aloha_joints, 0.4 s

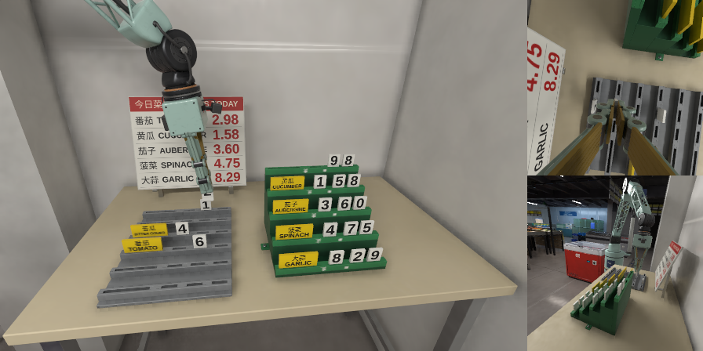R joints -36 34 100 -8 39 41, 703 447 129, 15 0 -99, 0 -100 0, 5. Torso joints 24. Base. Camera 783 -219 456, 11 90 -41, 99 -12 1
[-0.621, 0.591, 1.751, -0.131, 0.684, 0.719, 0.03, 0.024, 0.000, 0.000, 0.000]

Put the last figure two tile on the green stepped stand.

[-0.603, 0.647, 1.488, -0.104, 0.894, 0.665, 0.00, 0.024, 0.000, 0.000, 0.000]
